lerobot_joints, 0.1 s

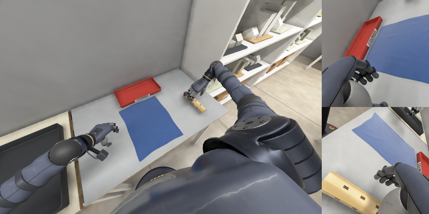R joints 26 56 -13 61 91 -102 -108, 438 -498 78, 0 1 -100, -7 100 1, 84, tips 15 -3 124, 21 96 126, 4 96 126, -12 97 122, -28 98 106. L joints 40 51 -68 132 33 -59 35, 404 84 121, 7 -7 -100, -73 68 -10, 50, tips 15 -14 124, 21 -79 125, 4 -80 125, -12 -80 122, -27 -82 109. Torso joints 750. Base. Head -29 54. Camera 114 -35 652, 52 -28 -81, -48 -88 0
{"right_j1.pos": 25.5, "right_j2.pos": 56.0, "right_j3.pos": -12.6, "right_j4.pos": 61.1, "right_j5.pos": 90.9, "right_j6.pos": -101.7, "right_j7.pos": -107.7, "right_grip.pos": 87, "right_thumb_x.pos": 15.1, "right_thumb_y.pos": -2.6, "right_thumb_z.pos": 124.1, "right_index_x.pos": 21.0, "right_index_y.pos": 96.3, "right_index_z.pos": 125.6, "right_middle_x.pos": 4.1, "right_middle_y.pos": 96.1, "right_middle_z.pos": 125.5, "right_ring_x.pos": -12.4, "right_ring_y.pos": 97.2, "right_ring_z.pos": 121.6, "right_little_x.pos": -28.2, "right_little_y.pos": 98.1, "right_little_z.pos": 105.6, "left_j1.pos": 40.4, "left_j2.pos": 51.3, "left_j3.pos": -67.6, "left_j4.pos": 131.9, "left_j5.pos": 33.3, "left_j6.pos": -58.8, "left_j7.pos": 35.2, "left_grip.pos": 52, "left_thumb_x.pos": 15.2, "left_thumb_y.pos": -14.3, "left_thumb_z.pos": 124.0, "left_index_x.pos": 21.0, "left_index_y.pos": -79.1, "left_index_z.pos": 125.5, "left_middle_x.pos": 4.1, "left_middle_y.pos": -79.8, "left_middle_z.pos": 125.1, "left_ring_x.pos": -12.4, "left_ring_y.pos": -80.0, "left_ring_z.pos": 121.6, "left_little_x.pos": -27.4, "left_little_y.pos": -81.9, "left_little_z.pos": 109.3, "t1.pos": 750.4, "forward.pos": 0.0, "left.pos": 0.0, "turn_left.pos": 0.0, "pan.pos": -28.6, "tilt.pos": 53.9}

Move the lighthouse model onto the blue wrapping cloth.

{"right_j1.pos": 25.6, "right_j2.pos": 55.2, "right_j3.pos": -13.3, "right_j4.pos": 59.9, "right_j5.pos": 89.8, "right_j6.pos": -101.0, "right_j7.pos": -108.6, "right_grip.pos": 87, "right_thumb_x.pos": 15.2, "right_thumb_y.pos": -2.8, "right_thumb_z.pos": 124.1, "right_index_x.pos": 20.9, "right_index_y.pos": 96.2, "right_index_z.pos": 125.3, "right_middle_x.pos": 4.0, "right_middle_y.pos": 95.3, "right_middle_z.pos": 125.7, "right_ring_x.pos": -12.5, "right_ring_y.pos": 97.5, "right_ring_z.pos": 121.7, "right_little_x.pos": -28.2, "right_little_y.pos": 98.1, "right_little_z.pos": 105.6, "left_j1.pos": 39.0, "left_j2.pos": 52.2, "left_j3.pos": -68.1, "left_j4.pos": 131.8, "left_j5.pos": 31.9, "left_j6.pos": -56.6, "left_j7.pos": 34.4, "left_grip.pos": 53, "left_thumb_x.pos": 15.3, "left_thumb_y.pos": -14.0, "left_thumb_z.pos": 124.0, "left_index_x.pos": 21.0, "left_index_y.pos": -79.1, "left_index_z.pos": 125.4, "left_middle_x.pos": 4.1, "left_middle_y.pos": -79.4, "left_middle_z.pos": 124.9, "left_ring_x.pos": -12.5, "left_ring_y.pos": -80.3, "left_ring_z.pos": 121.6, "left_little_x.pos": -27.3, "left_little_y.pos": -81.9, "left_little_z.pos": 109.3, "t1.pos": 750.5, "forward.pos": 0.2, "left.pos": 0.0, "turn_left.pos": 0.0, "pan.pos": -28.7, "tilt.pos": 53.7}
